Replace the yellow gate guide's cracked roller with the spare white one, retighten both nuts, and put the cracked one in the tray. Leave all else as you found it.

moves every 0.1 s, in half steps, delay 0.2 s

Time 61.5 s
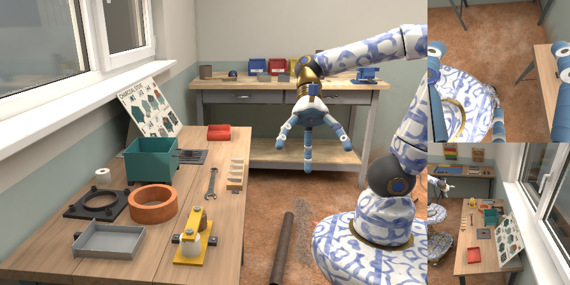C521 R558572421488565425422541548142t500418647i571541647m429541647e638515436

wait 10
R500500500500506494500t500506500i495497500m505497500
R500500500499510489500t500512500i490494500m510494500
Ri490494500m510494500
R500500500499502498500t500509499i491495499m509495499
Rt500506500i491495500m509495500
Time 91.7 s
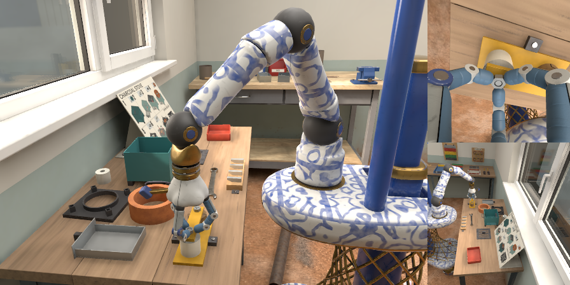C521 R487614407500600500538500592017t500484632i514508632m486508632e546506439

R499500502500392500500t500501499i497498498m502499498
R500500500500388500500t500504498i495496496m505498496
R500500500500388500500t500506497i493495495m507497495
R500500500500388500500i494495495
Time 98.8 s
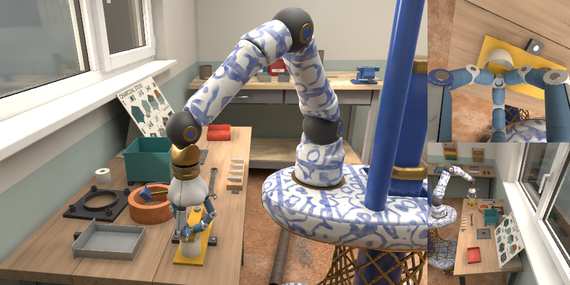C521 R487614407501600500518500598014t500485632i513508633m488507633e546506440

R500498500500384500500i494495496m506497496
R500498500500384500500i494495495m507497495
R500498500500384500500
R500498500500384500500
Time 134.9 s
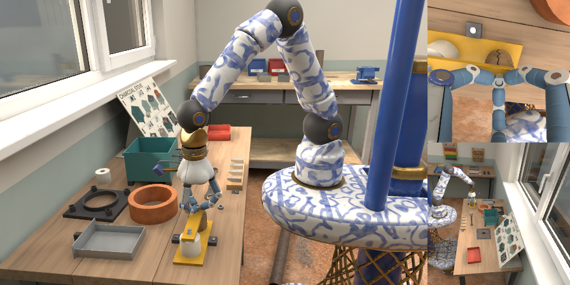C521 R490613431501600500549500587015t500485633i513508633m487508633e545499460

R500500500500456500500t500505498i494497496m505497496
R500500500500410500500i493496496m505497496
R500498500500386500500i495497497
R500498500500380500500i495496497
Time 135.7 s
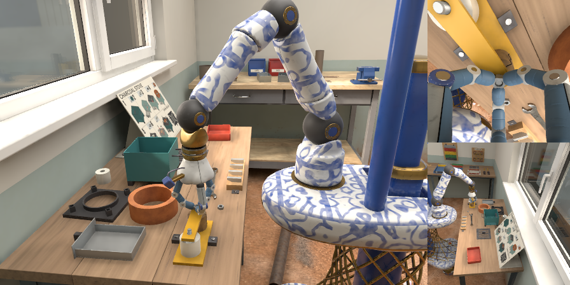C521 R490613431500600500456500590013t500486632i512508632m487507632e543499464

R500498500500380500500e486506527
R500498500500382500500
R500498500500382500500
R500498500500380500500
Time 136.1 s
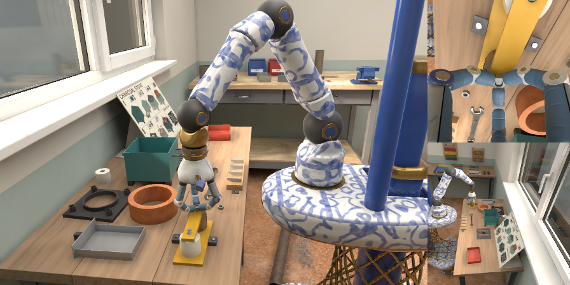C521 R490613431500600500403500522013t500486632i512507632m488507632e540500469

R500498500500380500500
R502498501500382500500
R502498501501382498500e480512532
R502498501502380499500
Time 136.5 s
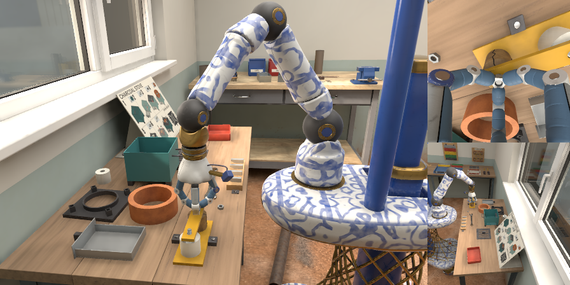C521 R490613431500600500421500439013t500485632i513507632m488507632e538501474

R502498501500380500500
R502498501500380500500
R502498501500382500500e476522539
R502498501500382500500
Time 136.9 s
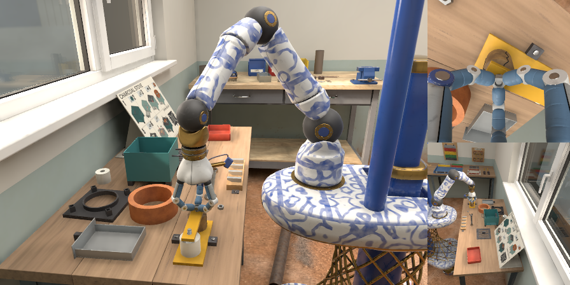C521 R490613431500600501496501400013t500485632i512507632m488507632e534504481

R502498501500380500500
R500498500500380500500
R500498500500380500500
R502498501500390500500i494497496
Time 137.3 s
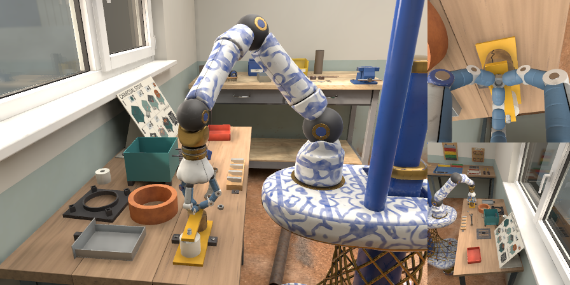C521 R490613430500600501575500433013t500485632i512507632m488507632e529509489

R502496501500430500500
R500492500500474500500
R500486500
R500484500
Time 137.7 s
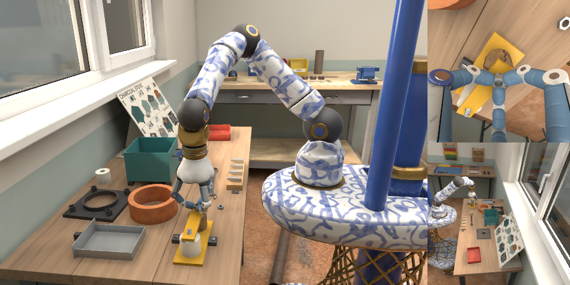C521 R490613431500600500600500501013t500485632i513507632m488507632e524514495

R500480500e505498506
R500476500
R500484500
hold
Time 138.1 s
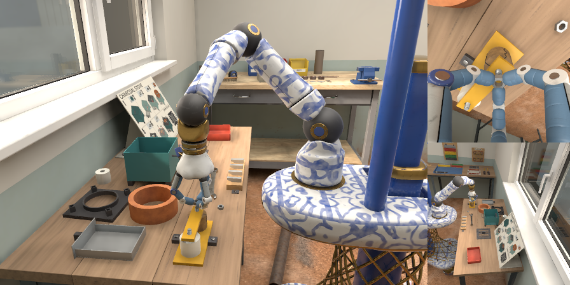C521 R490609430500600500600500503013t500485632i513507632m488507632e526513495

hold
hold
R499498523500520500500
R496500547500542500500
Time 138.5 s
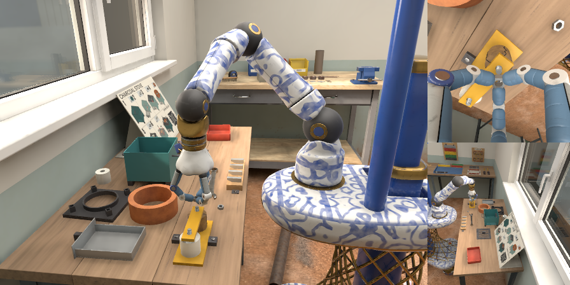C521 R490607430500600500600500503013t500485632i513507632m488507632e526513496

R494500575500566500500
R491506591500582500500
R492526594500584500500
R494548582500574500500
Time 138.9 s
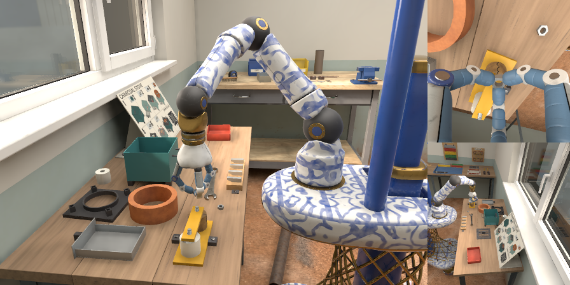C521 R489608445500600500591500459013t500485632i513507632m488507632e535507500

R494570555500548500500
R498582529500524500500
R499572510502510501500
R501554502502502501500
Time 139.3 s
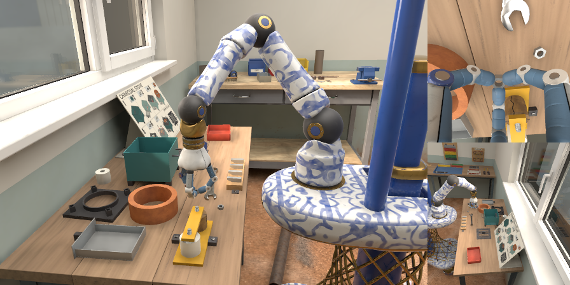C521 R488622457501600500569499428013t500485632i513507632m488507632e534509502

R501532498i493498497
R501518498
R500508500
hold
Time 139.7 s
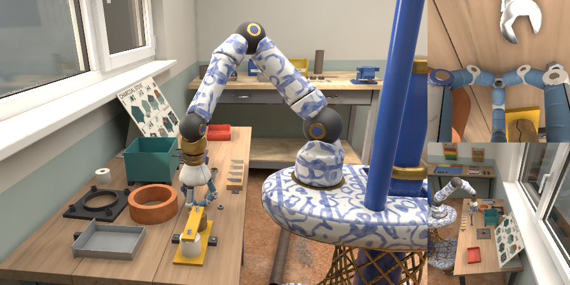C521 R488630457501600500568500427013t500485632i512507632m488507632e529512501

hold
Rt500502499i497498498m503499498
Rt500500501i500499500m501500500
Rt500499500i501500500m499500500
R500496500t500498500i502501500m499501500
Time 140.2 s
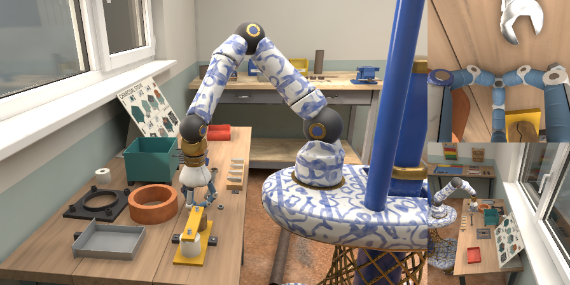C521 R488630457500600500568500427013t500485632i512508632m488507632e529512501

R500478500t500497499m498501500e510494509
R500454500t500497500i502502500m498502500
R501428498500504500500t500492500i507504500m492505500
R500414492500514500500t500487501i512507500m488507500
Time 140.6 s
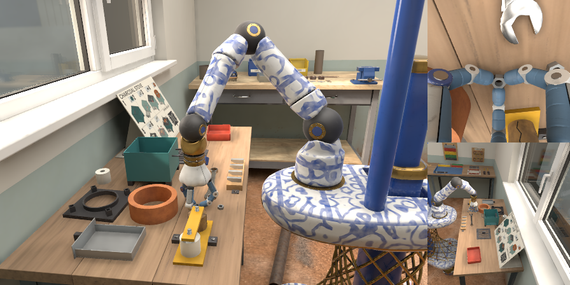C521 R488628457500600500569500427017t500483632i514508632m486508632e530512502

R498418479500540500500t500485504i514508504m485508504
R499434462498568499500i511506504
R497456447498594499500
R497474441501608498500t500498501
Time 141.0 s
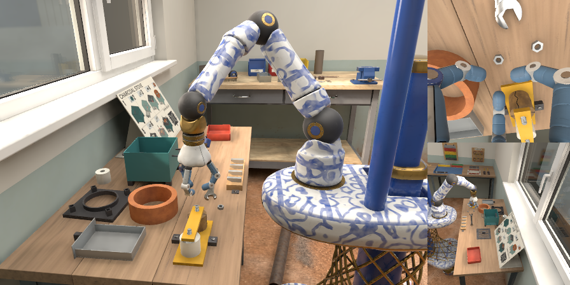C521 R488612455500600501558501418040t500471633i524514633m476514633e539504499

R496488436501614498500
R496496436498618499500
R498500437498618501500e490502451
R498500437499618502500e489504453
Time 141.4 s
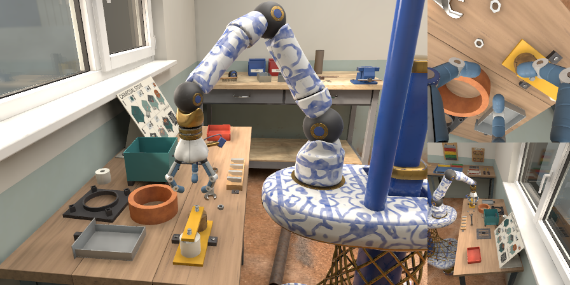C521 R487606441501600501475501403054t500465636i530517636m470517636e540500484

R498498437500616500500
R498500439500614500500
R498506445500602500500
R499512456499586502500
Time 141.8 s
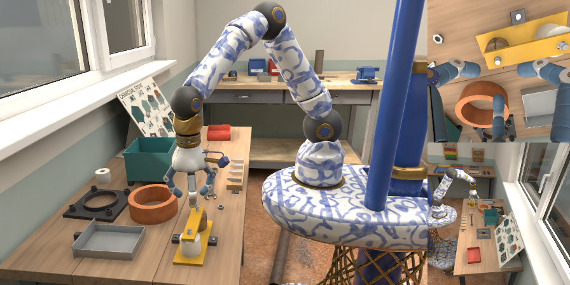C521 R487606428501600501410501456054t500465636i530518636m470517636e538501473

R499528468498560501500
R499542481498534501500
R500542494500516500500
R501530498
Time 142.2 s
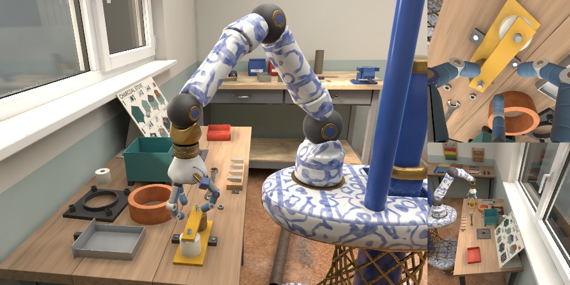C521 R487609420501600501400500507054t500465636i530518636m470517636e536503467

R502520501
R500514500
R499508502
hold
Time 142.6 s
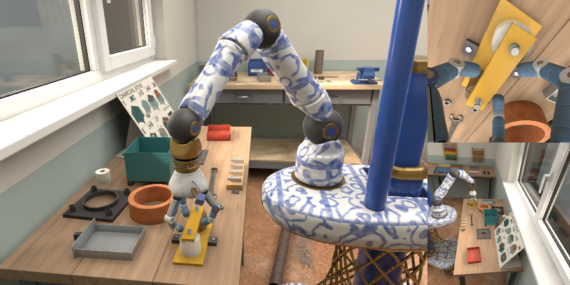C521 R487616419501600501401501514054t500465636i530518636m470517636e532505465

hold
R500498500
Rt500503498i498499497m502499497
R500500500t500510496i493496496m507496496
Rt500513497i490494497m510494497
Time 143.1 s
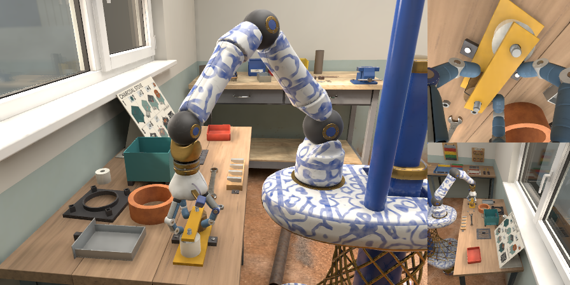C521 R486617419501600501401500514054t500465636i530518636m470517636e532505465

R498502499t500509498i491494498m509495498
R498502499t500497501i501500500m499500500
R498504499t500499499i499499498m501498498
R498504499500498500500t500503497i497497496m503496496
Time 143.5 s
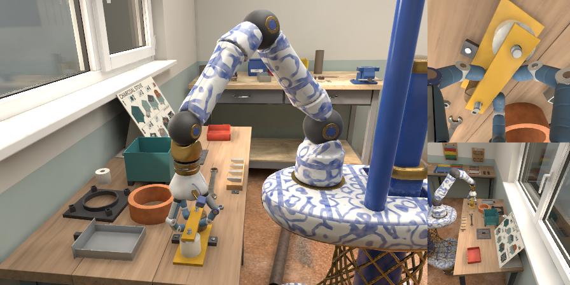C521 R487617419501600501401500513039t500472634i523514633m477514633e532506465

Rt500504498i495496497m505496497
R500502500t500510495i491494496m509494496
Ri493495497m508495497
hold
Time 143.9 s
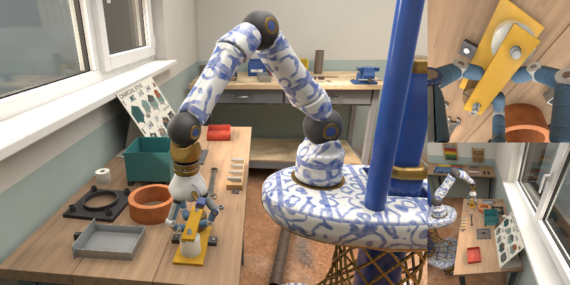C521 R486618419501600501401500513037t500471633i521513631m478513631e531506465

Ri497495498m504495498
Rm502495498
R499492502i497494498
R499484502
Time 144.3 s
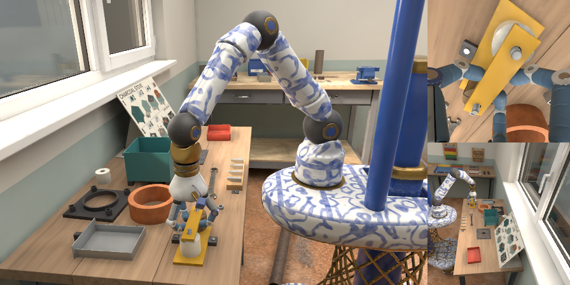C521 R486618419501600501401500513032t500472633i518513630m483513630e531506465

R500478500
R500476500
R500472500i498494498m501494498
R500468500
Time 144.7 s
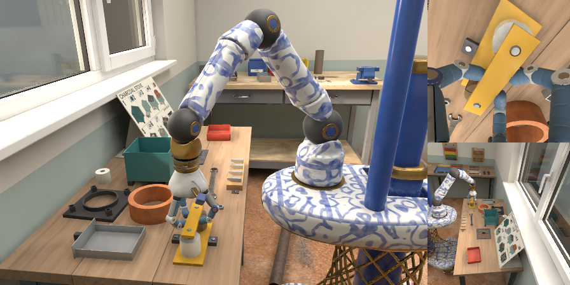C521 R486615419500600501401500513032t500471633i518512631m483512630e533505465

R500464500
R500464500
R500476500
hold
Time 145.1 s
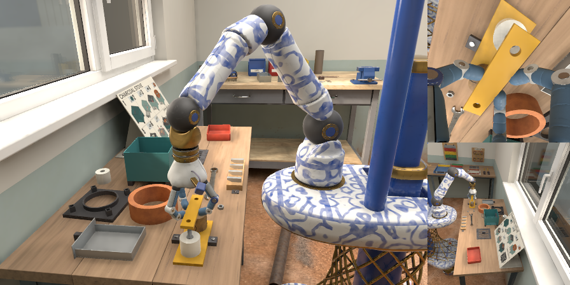C521 R486608419500600501401500513032t500471633i518512631m482512631e536503466

Ri499493498
hold
Rm501494499
Ri495496497m504496497
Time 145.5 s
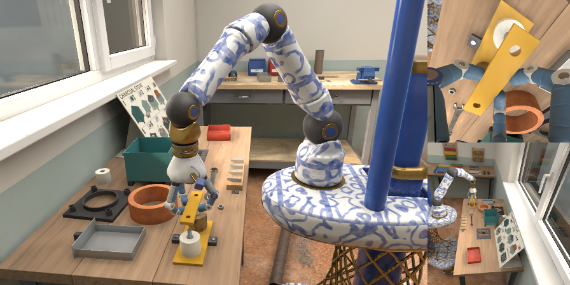C521 R486606419500600501401500513032t500471633i518512631m482512631e537502466

hold
R499500502
hold
hold
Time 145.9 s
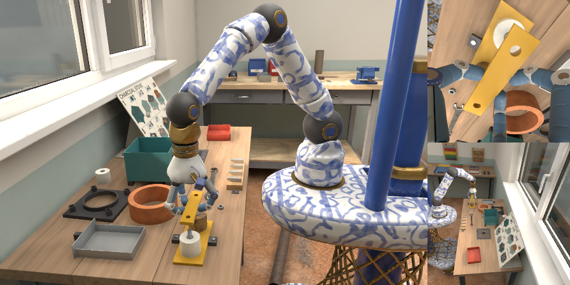C521 R486607419500600501401500513031t500472633i517513630m483513630e537502466

hold
R505498518498518499500
R511498539498540501500i497494498m503495498
R517496562498564501500
R521496575498582499500
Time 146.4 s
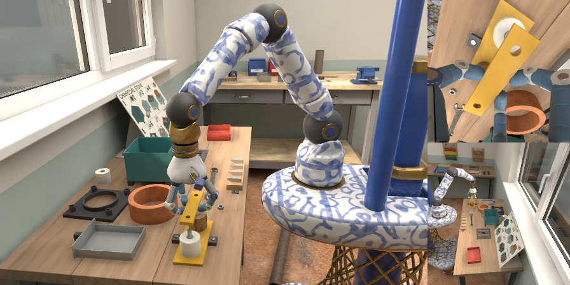C521 R487607422501600500402500522031t500472633i517513630m483513630e539500468

R525498591498596499500
R527500598498606499500
R527502598496606499500
R524508593497600497500
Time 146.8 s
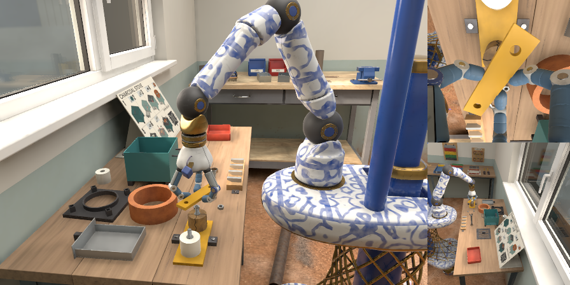C521 R491607438499600498434501575031t500472633i517513631m483513630e550495471

R521530575499580498500
R515552555501558498500
R508570530501532498500e457516510
R503574511500514500500e443522508
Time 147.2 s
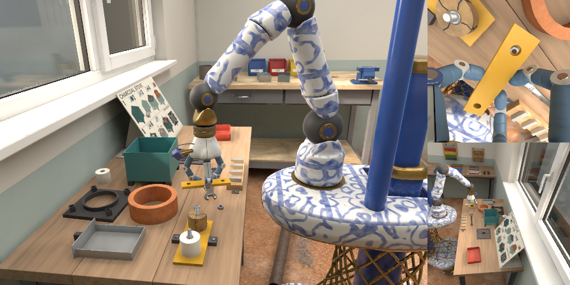C521 R496612456499600497495503600031t500472633i517513631m483513630e553494474

R501562502
R500544500
R500528500
R500516500
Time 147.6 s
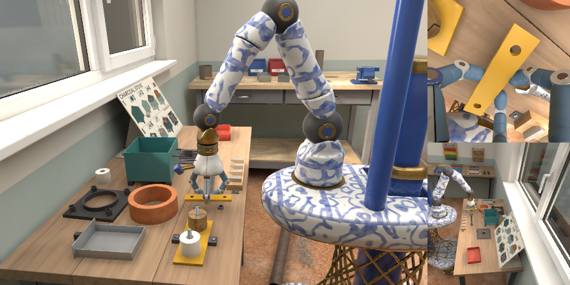C521 R497625459499600497506503600031t500472633i517513631m483513630e545497475

R501506498
hold
hold
hold
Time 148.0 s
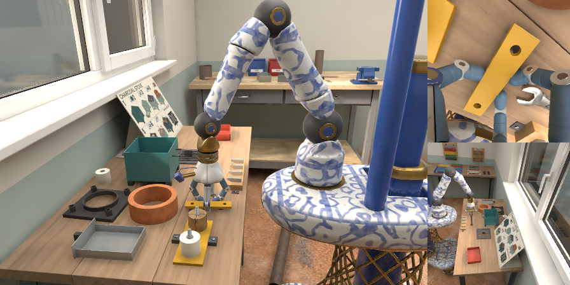C521 R497629459499600497505503600031t500472633i517513631m483513630e541499475

Rt500504498i498497499m502497499
R500496500t500501500i499500500m501500500
R500494500t500499500i501500500m499500500
R500492500500498500500t500499500i502501500m498501500
R500474500t500498499i503501500m497501500
R500454500t500498499i503501500m497501500
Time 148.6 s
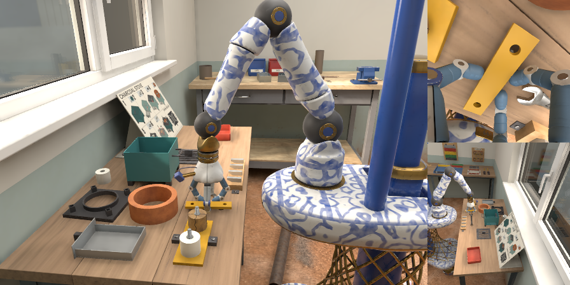C521 R497629459499600497505503600033t500470634i517514631m483514631e541499474

R501430498t500494502i510504504m491504504
R498416493500494500500t500492507i513505508m488505508
R495418475502474501500t500494506m489504508
R490432451502452499500i507502505m493502505
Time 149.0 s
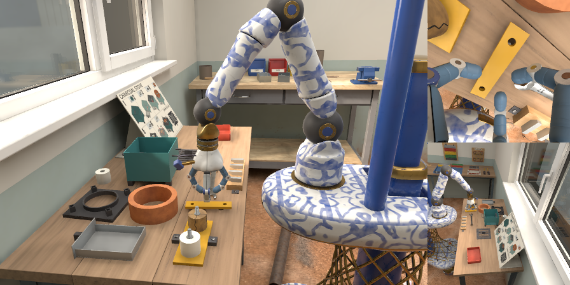C521 R497617458498600497504503600044t500466634i523516633m477516633e549495475

R482458421504426499500t500499502m496501502
R475482403504408499500t500498502
R477500405504408499500t500500501i501500500
R482512421502422499500t500501499
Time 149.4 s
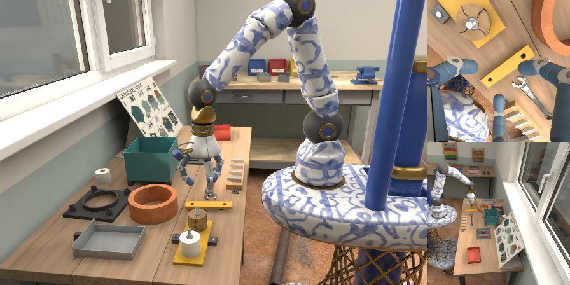C521 R494605446499600499462501593060t500461640i532519640m468519639e555493473

R489536447501448498500
R494556471500472500500
R497560489499488502500
R501552498
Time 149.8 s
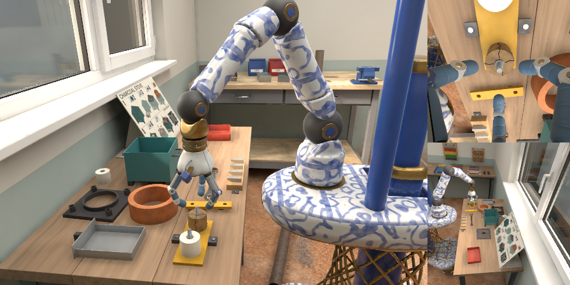C521 R491610431501600501423500564060t500462640i533519640m467519639e544498469

R499538502
R499522502
R502510501
hold
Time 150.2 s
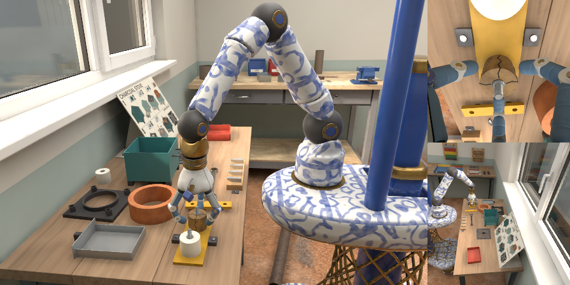C521 R490620431500600501421500561060t500462640i533519640m467519639e537502467

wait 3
Rt500502498i498499497m502498497
R498498499t500505494i496498494m504497494
Ri496498494m504497494
Ri496498496m504498496
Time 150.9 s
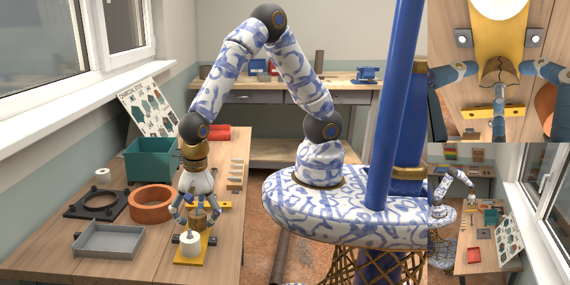C521 R490621431500600501421500561058t500463639i532518638m468518638e537502466

Ri496497498m504498498
Rt500501499i496497499m504498499
R500500500501498498500t500502499
Rt500503499i499500500m501500500
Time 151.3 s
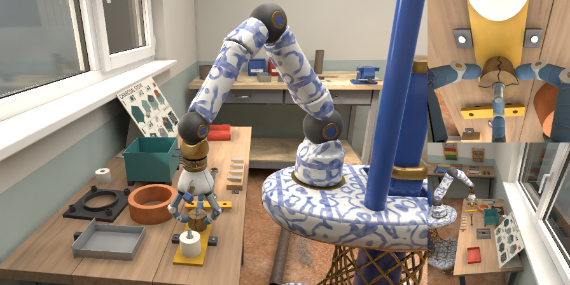C521 R490621431500600501421500561047t500467634i527515633m474515633e537502466

Rt500504500
R500496500t500500501i497499499m502499499
R500484500t500502500i494497497m506497497
R500470500t500504498i491495495m509495495
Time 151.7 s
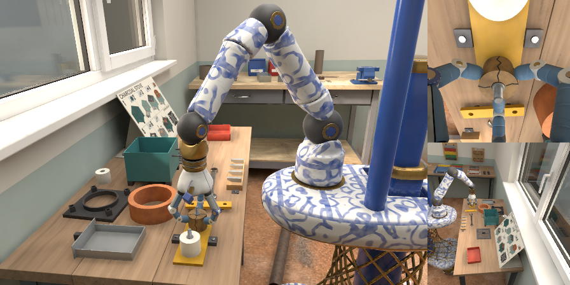C521 R490621431501600501420500561045t500469633i526515633m474515633e536502466

R500462500i492495496m509495496
R500458500500502500500
R500448500i493496497e527486514
R500440500m507496497
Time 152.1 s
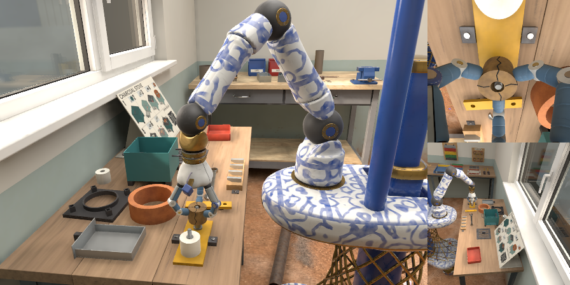C521 R490614431501600501420500561043t500469634i525514632m475514632e539500467

R500446500t500505498
R500458500
R499476502
hold
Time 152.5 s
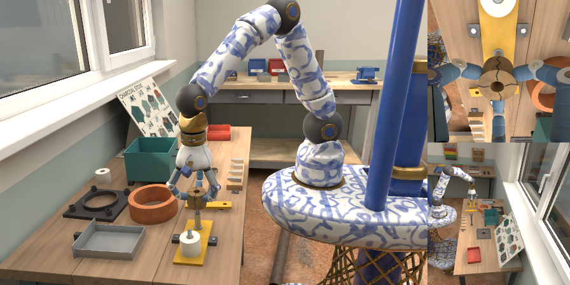C521 R490603430500600501421500561043t500469634i525513632m475514632e545497469

hold
hold
R494494519500502506500
R488488540500506515500
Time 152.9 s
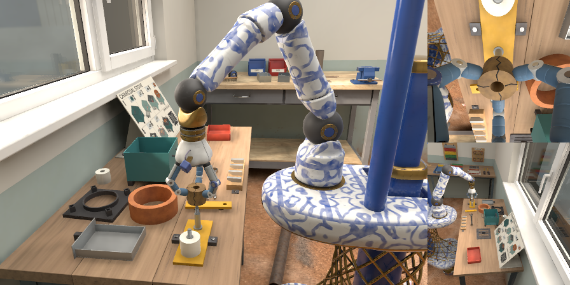C521 R490601431501600501421500561043t500469634i525513632m475514632e547497470

R481480563500510521500
R476476580503512526500
R473474596503514530500
R473474603503514532500
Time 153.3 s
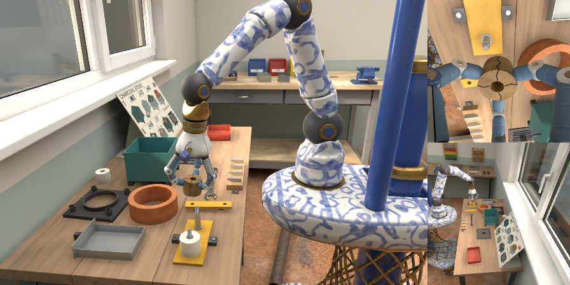C521 R486598443487599502426489566043t500469634i525513632m475514632e556493472

R474474607501514530500
R477474610502514528500
R481476611503516526500
R485478612503516526500
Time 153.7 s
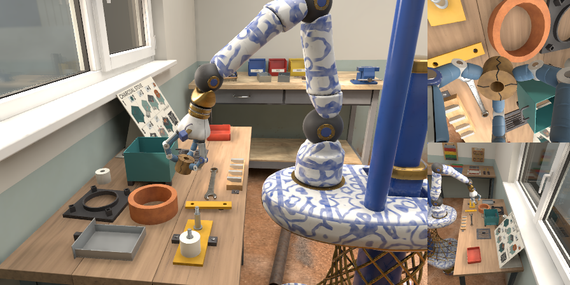C521 R480593463468595504436475572043t500469634i525513632m475514632e566491474

R489482614504516522500
R495482613504516520500
R499484613504516516500
R503486614504516514500t500505497i493497498m507496498
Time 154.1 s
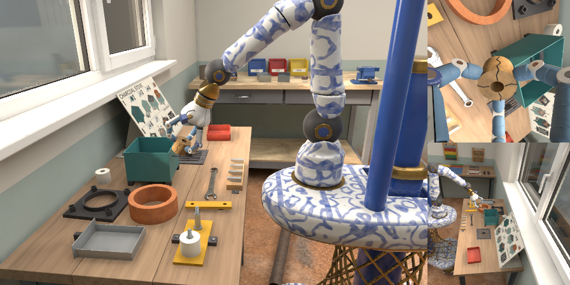C521 R477589486453588510450464579043t500469634i525513632m475514632e574490475

R509490616505518510500
R515492615506518506500
R520494613507518504500
R525496612506518500500
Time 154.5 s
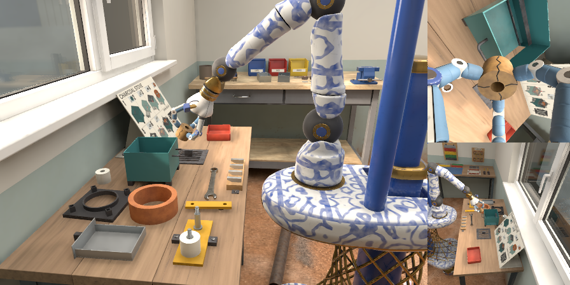C521 R478586514447582520465457583043t500469633i525514633m475514633e575489478

R528498613505518497500
R531502612504518495500
R533506612502518494500
R532508610500518492500
